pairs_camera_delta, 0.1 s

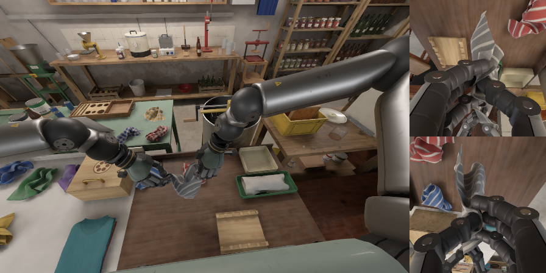R -13 132 514, -34 68 65, 34 73 -59, 0, tips 0 -6 143, 23 2 144, 0 12 147, -23 2 144. L -153 160 517, 54 57 62, -3 -72 69, 0, tips 0 8 145, 23 4 144, 0 -9 150, -23 4 144. Base. Camera 781, 0 -69 -73

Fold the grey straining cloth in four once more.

R: position x=+1 y=+11 z=+12 rotation rx=-2.6 ry=+0.2 rz=+6.7 thumb thumb_x=+0 thumb_y=+7 thumb_z=-4 index index_x=+0 index_y=+0 index_z=+0 middle middle_x=+0 middle_y=-10 middle_z=-3 ring ring_x=+0 ring_y=+0 ring_z=+0 | L: position x=-3 y=-13 z=-13 rotation rx=-0.6 ry=-6.1 rz=+3.7 thumb thumb_x=+0 thumb_y=-12 thumb_z=-6 index index_x=+0 index_y=+0 index_z=+0 middle middle_x=+0 middle_y=+14 middle_z=-6 ring ring_x=+0 ring_y=+0 ring_z=+0 | base forward=+0 left=+0 turn_left=+0.0
